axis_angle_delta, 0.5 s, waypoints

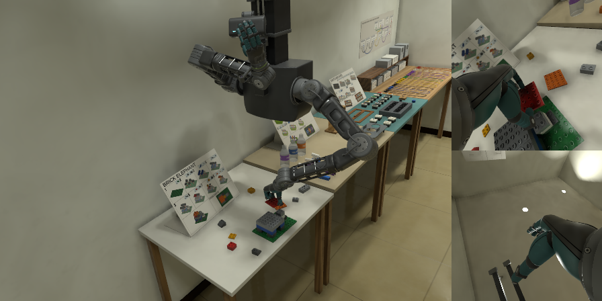R 396 159 1701, 11 -41 91, 63 73 25, 96, tips 15 -12 123, 21 106 124, 4 106 125, -13 107 122. L 227 136 853, 0 0 -100, 20 98 0, 33, tips 14 -13 110, 16 -79 109, 6 -45 63, -10 -43 56. Base. Camera 1350 999 1862, -62 -64 -44, -68 73 -11

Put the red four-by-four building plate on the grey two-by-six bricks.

right thumb: 0.0 0.0 0.0
left position: 10.3 4.0 0.6; rotation: 0.02 -0.03 1.00 10.6; gripper: 1.8; thumb: 0.1 -0.9 -0.1; index: 0.1 0.8 -0.2; middle: 0.0 0.0 0.0; ring: 0.0 0.0 0.0
base: 0.0 0.0 0.0
